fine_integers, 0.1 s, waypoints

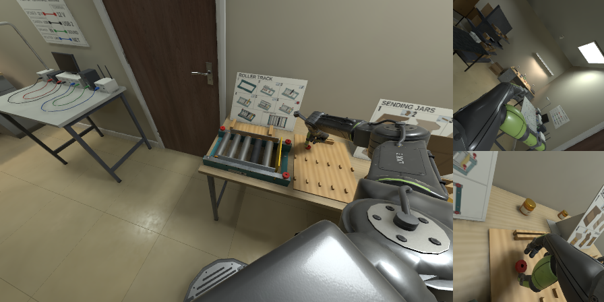R 430 -703 51, -1 -1 -100, 12 -99 1, 42, tips 15 19 124, 24 75 125, 6 75 126, -10 41 66, -21 40 59. L 382 340 622, 99 -15 3, -15 -99 -2, 96, tips 15 12 123, 21 -106 124, 4 -106 125, -13 -107 122, -28 -104 102. Base. Head -26 47. Camera 93 -36 624, 61 -30 -73, -43 -90 0
42977,-70298,5111,31297,1908,-91,4172,1487,1863,12444,2407,7533,12527,647,7537,12565,-1034,4053,6631,-2131,3956,5904,38213,34010,62187,21226,-1781,21857,9600,1503,1205,12306,2110,-10576,12420,398,-10631,12527,-1254,-10685,12157,-2815,-10443,10218,0,0,0,-4488,8194

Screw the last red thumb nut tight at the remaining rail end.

42934,-70221,3972,31231,1933,-1,4165,1500,1837,12445,2404,7540,12525,644,7543,12561,-1038,4054,6647,-2094,3960,5904,38183,34011,62197,21211,-1769,21865,9600,1501,1195,12310,2112,-10562,12425,398,-10616,12531,-1257,-10692,12153,-2816,-10435,10223,-11,-15,-1,-4485,8194
